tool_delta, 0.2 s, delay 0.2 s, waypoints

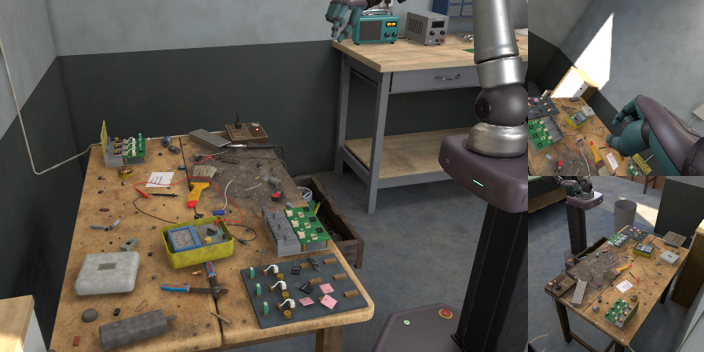R 205 248 1346, -41 85 -34, -61 -53 -58, 8, tips 15 31 125, 16 63 126, 6 44 74, -10 40 66, -21 39 60. Base. Camera 714, 0 46 89, 100 1 0

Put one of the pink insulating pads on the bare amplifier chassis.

R508536629526522529501t500500499i500501500m500499500r500500500l499499500 B501500500
